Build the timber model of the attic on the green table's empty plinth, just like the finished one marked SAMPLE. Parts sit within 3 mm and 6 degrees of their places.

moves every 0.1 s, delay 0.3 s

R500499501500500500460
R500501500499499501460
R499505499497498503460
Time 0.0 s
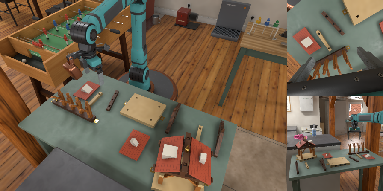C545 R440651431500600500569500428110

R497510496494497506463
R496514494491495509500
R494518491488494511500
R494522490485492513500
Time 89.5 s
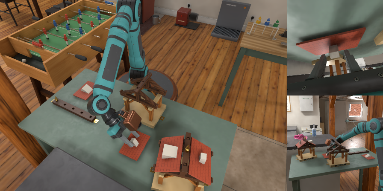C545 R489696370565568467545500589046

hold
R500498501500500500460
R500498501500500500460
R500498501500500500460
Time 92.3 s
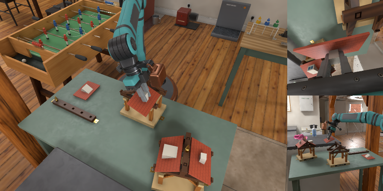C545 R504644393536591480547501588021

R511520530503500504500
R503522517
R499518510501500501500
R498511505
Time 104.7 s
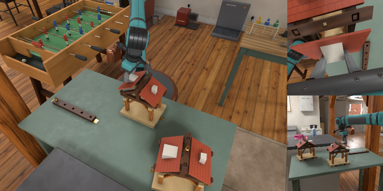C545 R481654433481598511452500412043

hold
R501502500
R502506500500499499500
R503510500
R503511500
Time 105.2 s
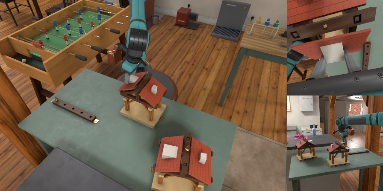C545 R481655433481598510452500412043

R503509500
R502507500
hold
R501501501
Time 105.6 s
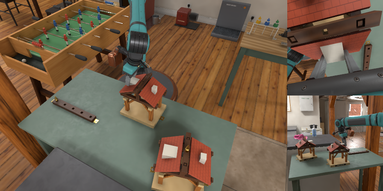C545 R482658432481598510453500412043

hold
hold
R500500501500500500517
hold
hold
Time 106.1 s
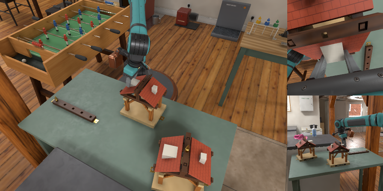C545 R483660432482598511453501412043

hold
R500495501
R501488501
R502479501
R502470501
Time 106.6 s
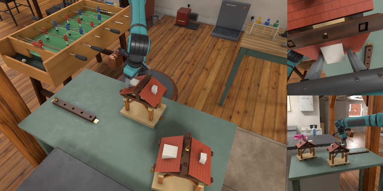C545 R483660432481598511453501412060

R496469501500498501478
R484477502501496502500
R469490504502492504500
R453503507503487507500
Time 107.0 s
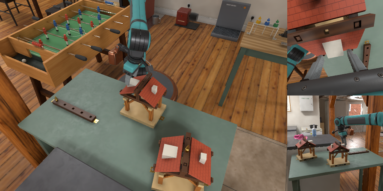C545 R483653432481598511453501412060

R442511509503484509500
R435516510503481510500
R432519510503480511500
R430521509502480512500
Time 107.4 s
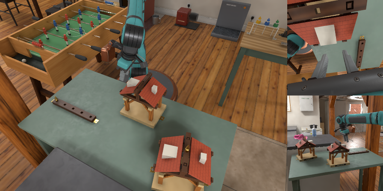C545 R473651433476596511462501407038

R430522509501480512500
R430521509501479513500
R430521509500479513500
R430521508500479513500
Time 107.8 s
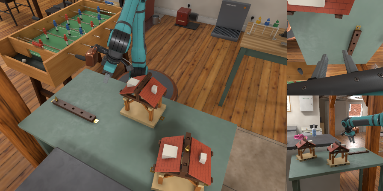C545 R448658435461592506486500401038

R431522508499479512500
R431522507498479512500
R432522507497479512500
R432521507496480512500
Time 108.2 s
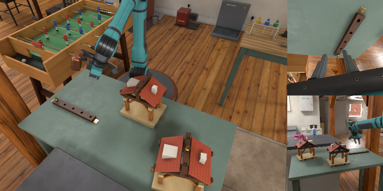C545 R427664437450587497506500400038

R433522507496480512500
R433522506495480512500
R439523505495481511500
R447523503496483510500
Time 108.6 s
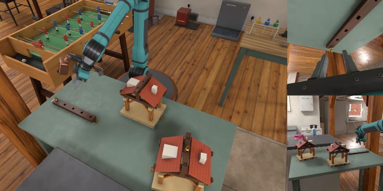C545 R405672439442580482529500404038

R460521502496488507500
R474519500497492505500
R486513499
R494507499
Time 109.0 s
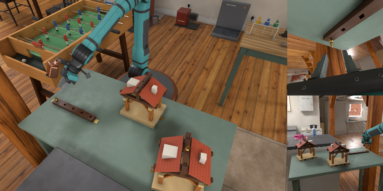C545 R385680440439572467548500413038

R498502500
hold
hold
hold
